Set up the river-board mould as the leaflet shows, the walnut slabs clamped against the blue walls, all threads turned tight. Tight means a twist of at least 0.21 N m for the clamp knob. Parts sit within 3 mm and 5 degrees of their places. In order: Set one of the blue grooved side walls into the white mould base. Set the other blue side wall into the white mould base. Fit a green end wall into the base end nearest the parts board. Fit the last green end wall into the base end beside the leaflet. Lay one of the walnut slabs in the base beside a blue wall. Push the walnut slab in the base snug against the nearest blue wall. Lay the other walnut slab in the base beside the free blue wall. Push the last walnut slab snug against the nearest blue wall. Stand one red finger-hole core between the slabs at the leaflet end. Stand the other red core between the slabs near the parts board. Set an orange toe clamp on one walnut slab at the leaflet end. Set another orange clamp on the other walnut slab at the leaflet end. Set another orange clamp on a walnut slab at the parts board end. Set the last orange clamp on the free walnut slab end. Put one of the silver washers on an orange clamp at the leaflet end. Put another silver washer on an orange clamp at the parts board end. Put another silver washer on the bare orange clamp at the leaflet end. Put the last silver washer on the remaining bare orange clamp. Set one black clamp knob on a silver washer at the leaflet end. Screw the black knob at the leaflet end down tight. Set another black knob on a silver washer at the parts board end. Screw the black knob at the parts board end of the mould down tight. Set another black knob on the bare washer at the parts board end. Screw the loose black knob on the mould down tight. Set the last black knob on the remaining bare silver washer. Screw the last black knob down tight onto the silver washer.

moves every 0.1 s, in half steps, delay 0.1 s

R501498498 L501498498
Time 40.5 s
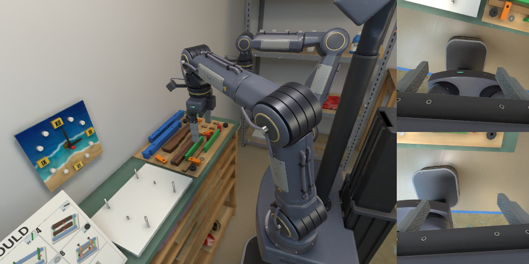C534 R543618491500600500535500594110e618561468 L496607407500600500534500594110e537556340

B500500497
B501498491
B503496481
L503500499 B504494470
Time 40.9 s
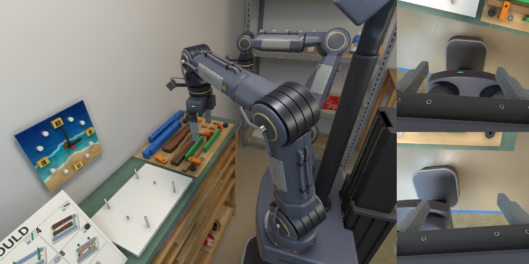C534 R545618492500600500536500593110e619561468 L497607408500600500536500593110e536556341

R502500501 B505493461
B506492452
B507490445
B507488436
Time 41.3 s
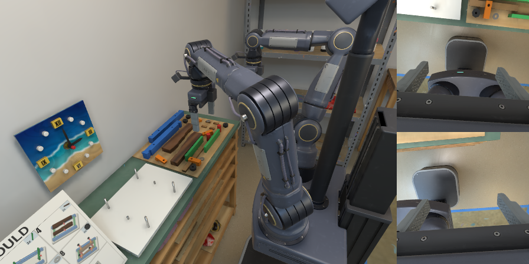C534 R556618501500600500547500588110e626561468 L499607423500600500547500588110e531556350

B508487430
B509486424
B510486422
B510485419
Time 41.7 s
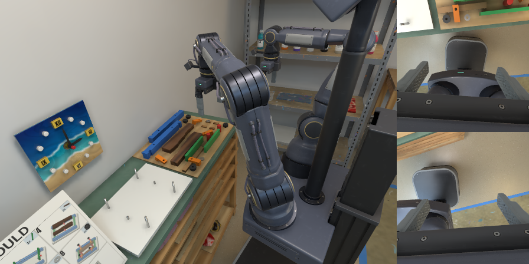C534 R579618512500600500564500577110e640561465 L506607448500600500564500577110e523556369

B510484415
B509484415
B509485417
B509485418
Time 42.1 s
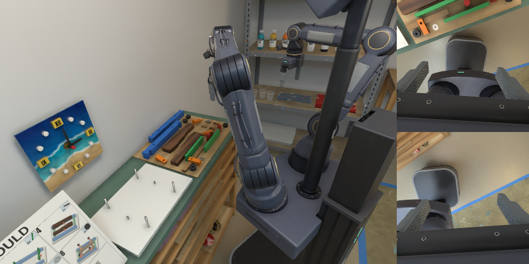C534 R608618518500600500581500559110e655561458 L522607474500600500581500559110e518556393

B510486422
B509486425
B508488432
B507488436
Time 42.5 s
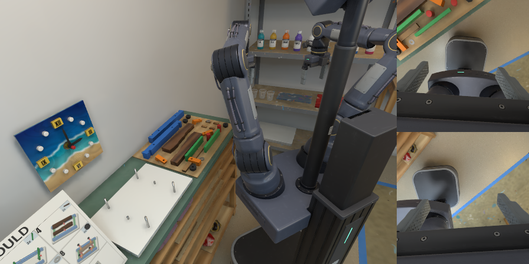C534 R634618518500600500592500539110e668561449 L541607494500600500592500539110e519556416

B507490446
B506491452
B505493461
B504495471
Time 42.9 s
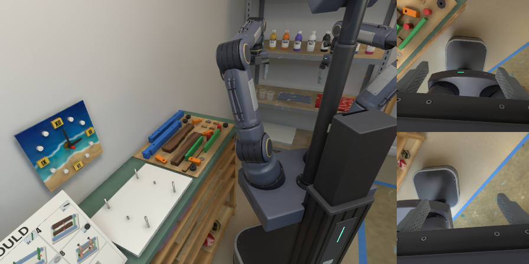C534 R653618514500600500597500525110e675561440 L557607504500600500597500525110e524556432

B503497481
B501499491
hold
hold
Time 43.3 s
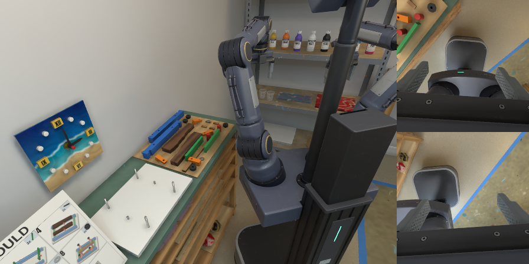C534 R658618512500600500598500520110e678561436 L561607507500600500598500520110e526556438

hold
hold
L493490497500500500460
L481482498500502500460
L451492497500506500460
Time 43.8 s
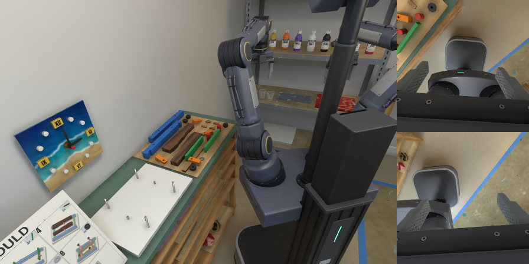C534 R658618512500600500598500520110e678561436 L561606507500600500598500520110e526556438

L424510497500510500500
L404528497500514500460
L400536497500514500460
L395542497500514500500
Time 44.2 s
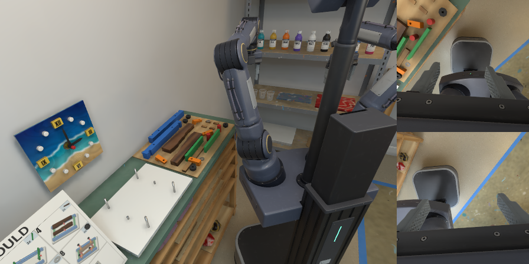C534 R658618512500600500598500520110e678561436 L547608507500600500599500513070e522556434

L393542496502514501500
L396542495502514501500
L396544495500516500500
L397546493500516500500
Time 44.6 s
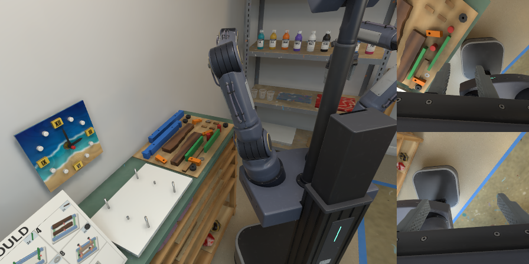C534 R658618512500600500598500520110e678561436 L525617506500600500600500503040e517557429

L397546493500516500500
L398546491502516501500
L398546491501516503500
L397548489499516502500
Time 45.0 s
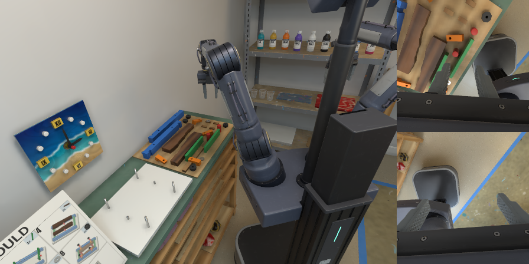C534 R658618512500600500598500520110e678561436 L504627505501600500600499492040e516558429

L400546488500516500500
L401548489502516501500
L402548487502516501500
L402550487500516500500
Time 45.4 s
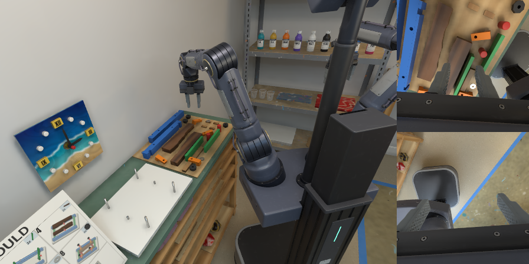C534 R658618512500600500598500520110e678561436 L483637503501600500598499480040e513559434

L399552483499518502500
L402552482501518503500
L403552481502518501500
L406552480502518501500
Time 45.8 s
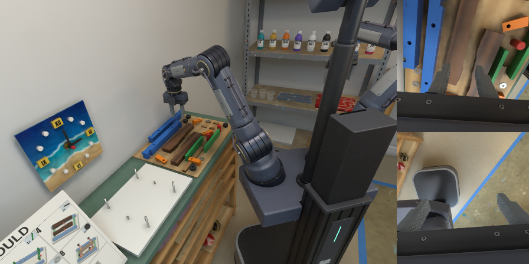C534 R658618512500600500598500520110e678561436 L462648500500600500595499468040e508563442

L410552479500518500500
L424550482502514501500
L441546485501512503500
L463536489
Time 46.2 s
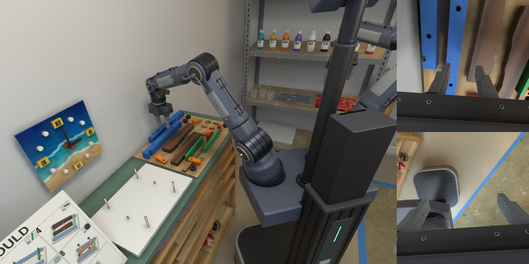C534 R658618512500600500598500520110e678561436 L444659496501600500590499457040e499571450

L485524495
L496512498500500500500
hold
hold
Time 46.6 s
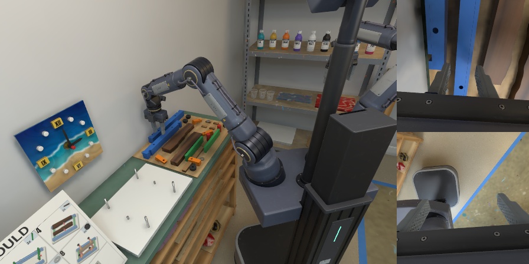C534 R658618512500600500598500520110e678561436 L438665495500600500589500454040e495574452

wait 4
L504496497
hold
hold
hold
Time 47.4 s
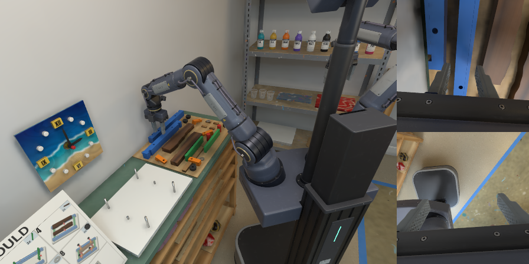C534 R658618512500600500598500520110e678561436 L439665495500600500589500454040e495574452

L501510498
L501524498
L501540498500502500500
L504548497
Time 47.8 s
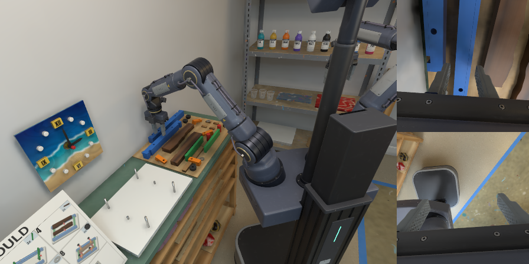C534 R658618512500600500598500520110e678561436 L439668495500600500589500454040e495574452

L504544497
L501534498
L501524498
L501514498
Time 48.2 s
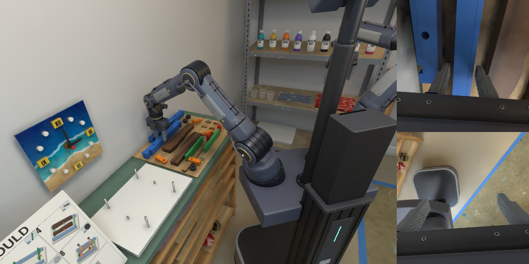C534 R658618512500600500598500520110e678561436 L439677495500600500589500453040e492577455

hold
L503500499
hold
L501498498
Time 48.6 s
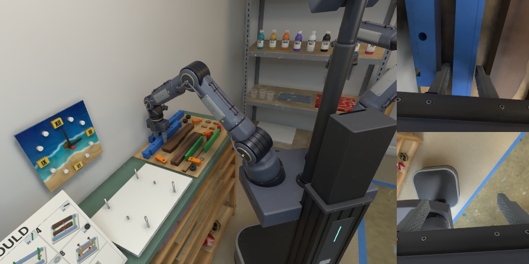C534 R658618512500600500598500520110e678561436 L439678495500600500589500453040e492578455

hold
hold
L501498498500500500460
hold
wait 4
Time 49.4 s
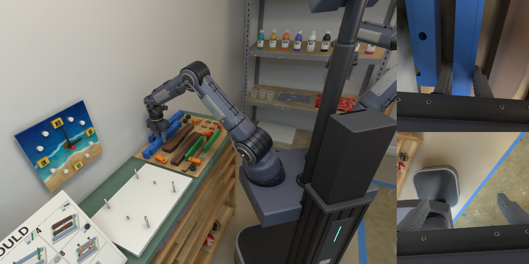C534 R658618512500600500598500520110e678561436 L439678495500600500589500453030e492578455

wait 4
L501486498
L500470496
L496444485
L491428467
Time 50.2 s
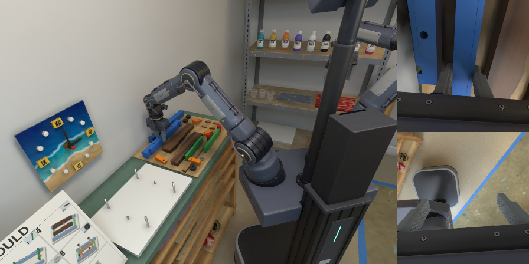C534 R658618512500600500598500520110e678561436 L439676495500600500589500453029e493577454

L482430440
L473448416
L469466401
L468474399
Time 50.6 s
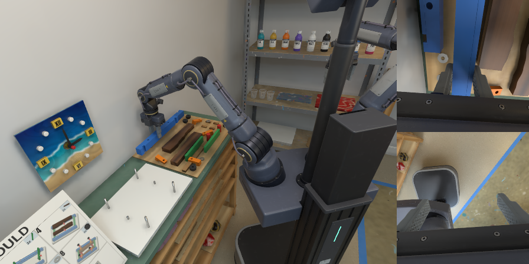C534 R658618512500600500598500520110e678561436 L435664484500600500588500453029e495572446

L467476398
L468476399
L468476399
L468474399
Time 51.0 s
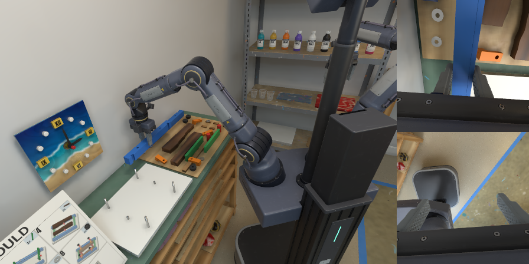C534 R658618512500600500598500520110e678561436 L428659463500600500588500453029e495569437

L468474400500498500500
L467476396
L468476399
L468476399e484512488
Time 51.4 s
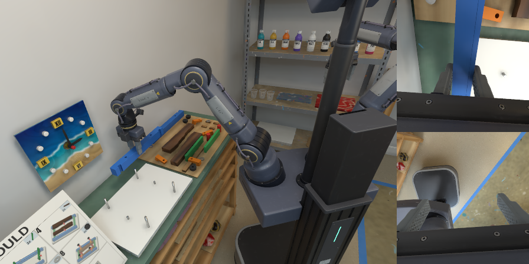C534 R658618512500600500598500520110e678561436 L421655442500600500589500454029e494569432

L468476399
L468478400
L468482400
L472494405
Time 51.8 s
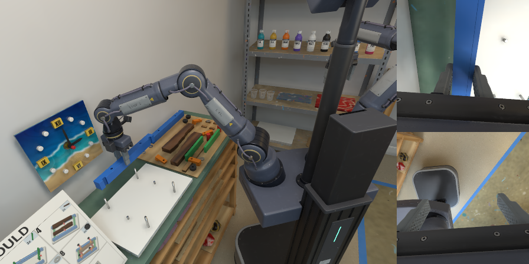C534 R658618512500600500598500520110e678561436 L414650421501600500589499454029e490573429

L479518428
L487540452
L495542478
L500528491
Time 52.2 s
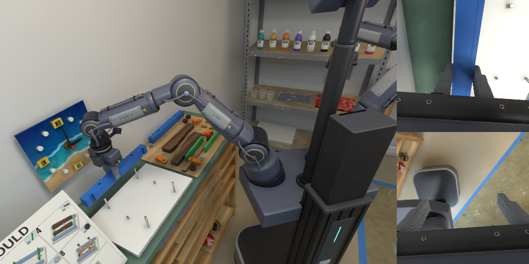C534 R658618512500600500598500520110e678561436 L409654405501600500589499454029e483578425

hold
L504500502
hold
hold
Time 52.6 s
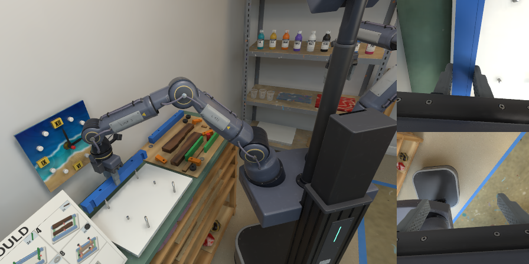C534 R657618512500600500598500520110e678561436 L409658404500600500589500454029e482580425

L503496499
L503500499
L503504499
L503508499
L503508499
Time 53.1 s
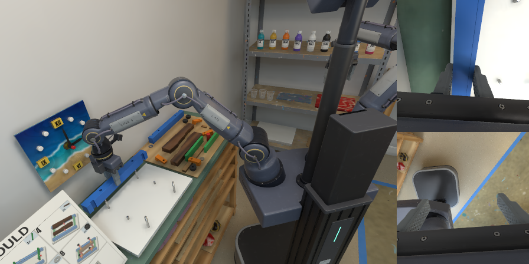C534 R658618512500600500598500520110e678561436 L409659404500600500589499454029e482580425

L503508499
L503508499
L503508499
L503508499
